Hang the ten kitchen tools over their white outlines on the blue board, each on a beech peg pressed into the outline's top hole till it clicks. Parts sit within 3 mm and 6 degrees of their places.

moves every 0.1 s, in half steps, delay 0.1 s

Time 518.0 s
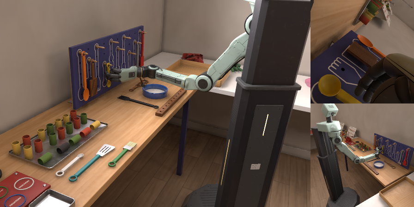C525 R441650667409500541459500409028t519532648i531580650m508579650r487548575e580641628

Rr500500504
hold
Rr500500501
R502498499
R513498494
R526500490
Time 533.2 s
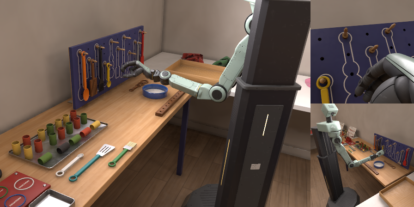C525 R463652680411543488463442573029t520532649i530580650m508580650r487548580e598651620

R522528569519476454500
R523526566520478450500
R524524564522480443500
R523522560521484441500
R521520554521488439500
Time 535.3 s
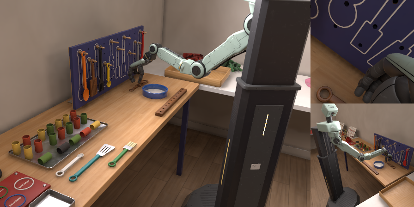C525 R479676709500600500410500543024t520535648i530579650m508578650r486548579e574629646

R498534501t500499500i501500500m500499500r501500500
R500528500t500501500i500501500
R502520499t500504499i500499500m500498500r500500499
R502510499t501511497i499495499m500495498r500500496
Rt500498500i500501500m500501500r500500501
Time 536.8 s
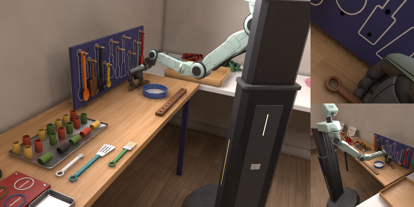C525 R479684709500600500410500543011t520543647i530574649m508572649r487548573e574629646

hold
Rr500501497
hold
hold
R500484500i499493498r499502499
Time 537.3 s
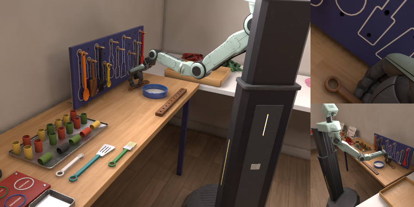C525 R479683709500600500410500543011t520543647i531574649m508572649r487550568e574629646

R500466500501500502500
R500456500499500511500
R501456496496500522500
R498456492495502537500
R496456489495504550500
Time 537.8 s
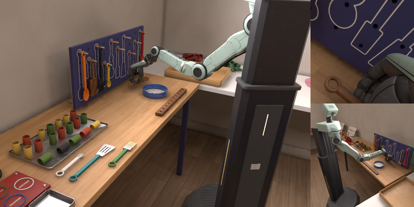C525 R478673709487599499410489543011t520543647i531573649m508572649r486552568e580634644

R497456482493506557500
R497456478492510561500
R496456474490512562500
R497458471489516560500
R497458470488520560500
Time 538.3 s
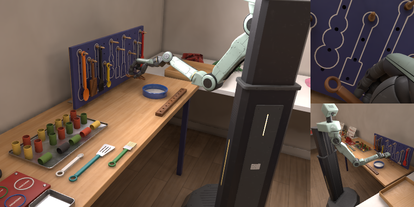C525 R475660703438579497432448552011t520543647i531573649m508572649r486552568e595646632

R495460464487524559500
R494462462485528553500
R494462462485530547500
R494464462485530545500
R492466461484528543500
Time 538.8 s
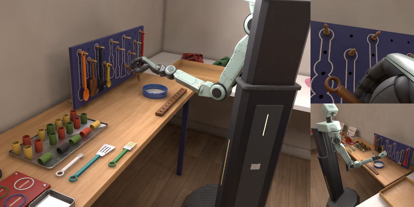C525 R472647694409540509477433570011t520543648i531573649m508572649r486552568e602652619

R491462459482528543500
R493458456476528545500
R491456457470526545500
R488454462464522540500
R487454466458520534500
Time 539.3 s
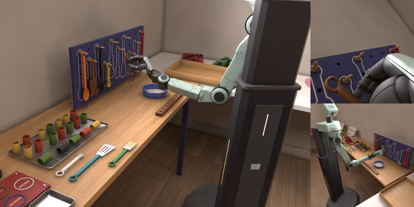C525 R470635684404506529522450584011t520543648i531573649m508572649r486552568e598652612

R485454471455518529500
R478454476453514525500
R472460484457510518500
R467470494465506509500
R468484504480504502500
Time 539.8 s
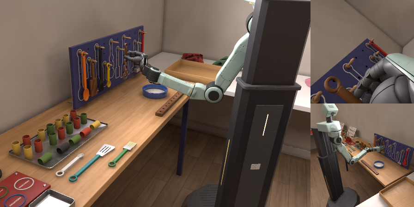C525 R465623678409498541541494591011t520543648i531573649m508572649r486552568e585647609

R473494508
R485498507
hold
hold
R500500500
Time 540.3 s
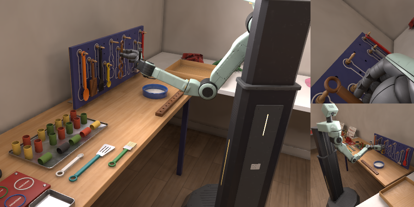C525 R460622680410500543543500590011t520543648i531573649m508572649r486552568e581645610

R494500500503500497500
R487500500508502493500
R480500504
R474500510
R469498514
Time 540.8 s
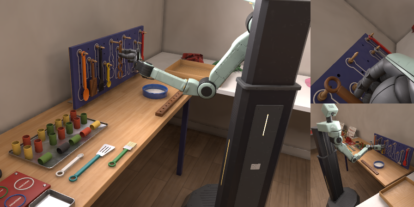C525 R457622680410501543543495590011t520543648i531573649m508572649r486552568e577642611

R469500514
R474500512
R482500508
R491498505
hold
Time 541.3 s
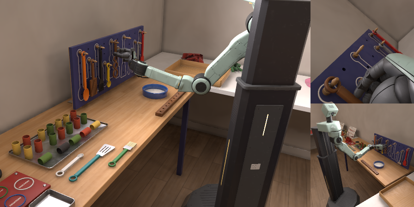C525 R450622684410501544543495590011t520543648i531573649m508572649r486552568e571639613

hold
hold
R499502498
R499504498
R499506498
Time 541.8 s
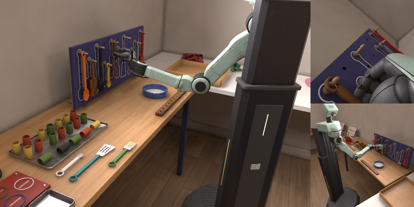C525 R450622684410501543543495590011t520543648i531573649m508572649r486552568e571639613

R500508500t500510497i499494498m500494498
Rt500503499i500498499m500498499
Rt500499500i500501500m500501500
hold
Ri500501500m500501500
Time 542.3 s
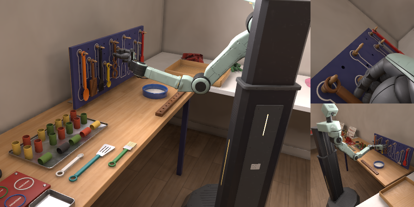C525 R449623684410501543543495590014t520541648i531575649m509574650r486552568e571639613

Rt500499500i500501500m500501500
Rt500497500i500503500m500503500
Rt500495500i500504500m500504500
Rm500504500r500499502
Rt500496500r500497507
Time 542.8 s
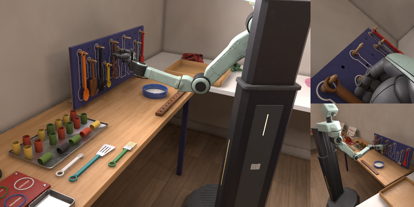C525 R449623684410501543543495590023t520537648i531579649m509578650r486552568e571639613

Rt500497501m500502500r501497508
Ri500500501r501498508
R500500500t500498501
Rt500499500r500500503
hold
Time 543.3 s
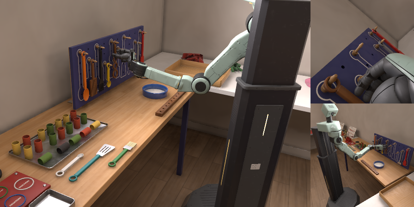C525 R449623684410501543543495590028t520533649i531579650m509580650r487549579e571639613

R502500499r500500501
R513500494r500500501
R527500487
R546498479499500498500
R562500478499502496500
R582508495493506485500
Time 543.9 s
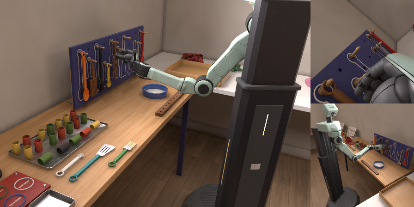C525 R457623680410503543543495590028t520533649i531579650m509580650r487549580e580644610

R596518518489512472500
R602524539486516462500
R601530554484516457500
R598532559482514455500
R599532561481514453500
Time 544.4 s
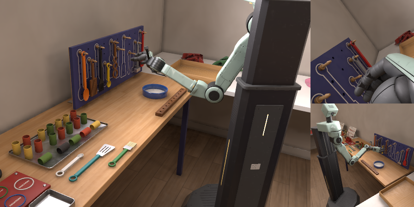C525 R484631688421535551551491586028t520533649i531579650m509580650r487549580e592650611

R599530563481512452500
R599530563479510452500
R599528563477508453500
R599528563475506453500
R596528560476506455500
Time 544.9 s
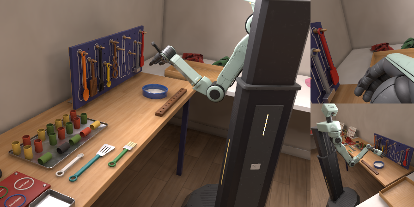C525 R512641704449573545553486584028t520533649i531579650m509580650r487549580e594649619

R591524555479504458500
R579520546480504464500
R564516537482502470500
R546510527487502479500
R531506518492502488500
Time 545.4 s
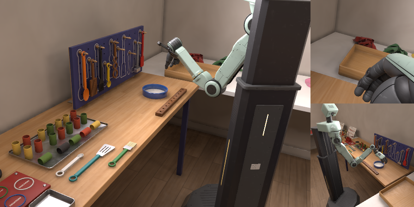C525 R535648716477593529550485586028t520533649i531579650m509580650r487549580e593647628

R515504508498500492500
hold
hold
hold
hold
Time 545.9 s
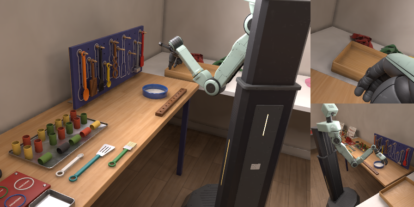C525 R538648718482594527549485586028t520533649i531579650m509580650r487549580e594647628

B500500502
B500500507
B500500512
B500500517
B500500522
